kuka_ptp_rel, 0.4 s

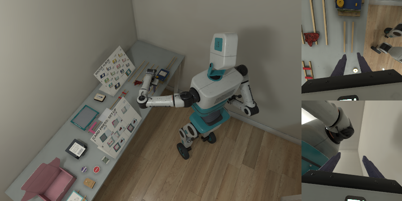R joints -57 -5 12 107 -8 108 -133, 117 -241 250, 41 18 89, 60 -79 -12, 90. L joints 74 60 -82 103 -100 86 -6, 453 315 84, 1 0 -100, -74 -67 -1, 43. Torso joints 387. Base. Camera -451 726 1487, 49 -21 -85, -48 -88 -6

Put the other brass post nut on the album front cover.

L: PTP_REL {A1 -5.68, A2 13.02, A3 1.82, A4 7.55, A5 -0.18, A6 -4.44, A7 36.79}
